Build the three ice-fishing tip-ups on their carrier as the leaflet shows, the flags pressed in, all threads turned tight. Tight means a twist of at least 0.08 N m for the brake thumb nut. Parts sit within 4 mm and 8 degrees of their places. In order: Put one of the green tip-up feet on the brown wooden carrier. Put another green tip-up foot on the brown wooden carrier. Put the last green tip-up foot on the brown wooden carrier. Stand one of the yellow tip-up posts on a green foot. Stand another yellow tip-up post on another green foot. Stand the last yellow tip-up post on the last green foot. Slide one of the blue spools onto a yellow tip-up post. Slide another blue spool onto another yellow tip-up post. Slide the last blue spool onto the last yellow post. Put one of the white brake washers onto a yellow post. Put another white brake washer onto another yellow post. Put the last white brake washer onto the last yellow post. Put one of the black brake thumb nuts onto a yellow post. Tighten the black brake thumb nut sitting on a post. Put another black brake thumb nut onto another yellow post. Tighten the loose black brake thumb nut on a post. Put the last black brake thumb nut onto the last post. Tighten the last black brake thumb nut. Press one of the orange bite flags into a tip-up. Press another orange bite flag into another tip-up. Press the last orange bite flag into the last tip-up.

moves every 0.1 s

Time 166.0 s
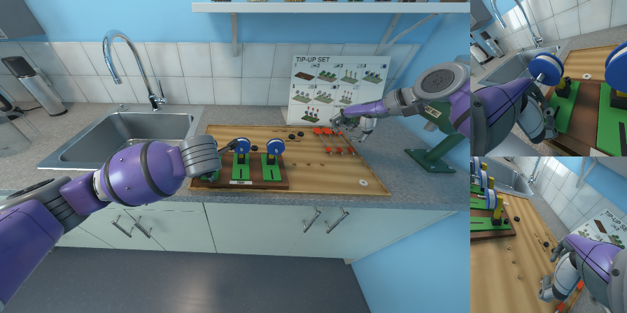C544 R591574352500600500446500584020t517523606i517572608m506544574r490540566e621532261 L481596333515598513567500426009t518471606i518437608m506457571r490460563e420565287 E502544

L500502500m500500497r500500497
hold
L500501500t498498499m500500497r500499498
hold
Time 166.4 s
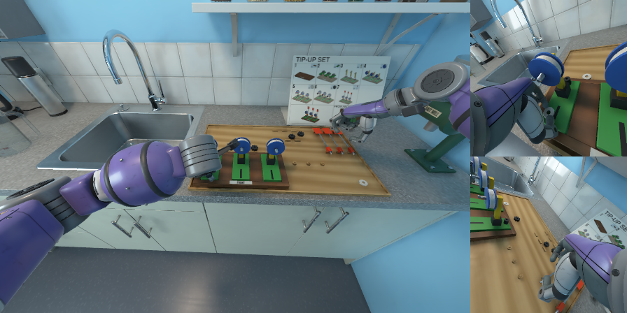C544 R591574352500600500446500584020t517523606i517572608m506544574r490540566e621532261 L481596333515598513567500426009t518471606i518437608m506457568r490460560e420565287 E502544

hold
Lm500499498r500499498
hold
hold
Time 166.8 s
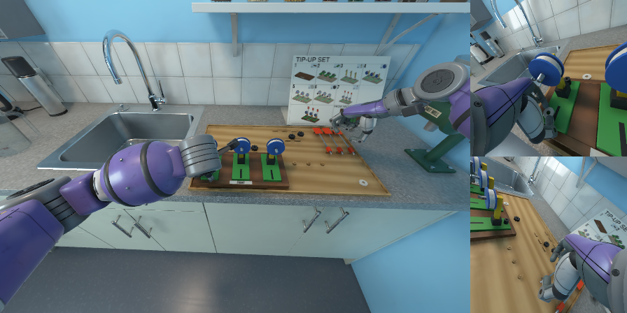C544 R591574352500600500446500584020t517523606i517572608m506544574r490540566e621532261 L481596333515598513567500426009t518470607i518437608m506456565r490458557e420565287 E502544

L499496500
L497491501
L489487504r500499500
L480486507t500500499i500503499m500500501r500500501
